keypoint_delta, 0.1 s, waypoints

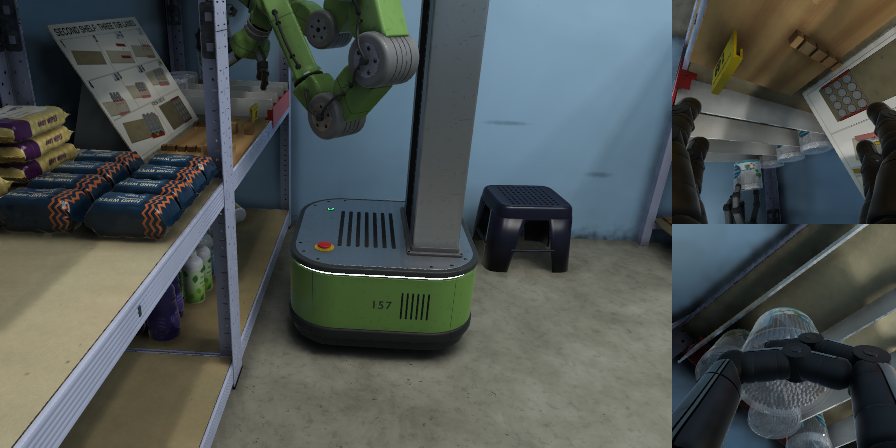R -381 189 1844, 0 100 0, 80 0 -60, 0, tips 18 27 96, 18 -4 118, -18 49 147, -18 -49 147. L -248 207 1420, -43 78 46, -83 -13 -55, 126, tips 18 74 147, 18 -74 147, -18 -74 147, -18 74 147. Base. Camera 817, 1 39 92, 100 -3 0

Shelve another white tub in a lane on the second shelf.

R502546501499501500499501500t500501503i500492492m500483500r500517500 L500500500500500500500500500i500500500m500501500r500501500 B500500500
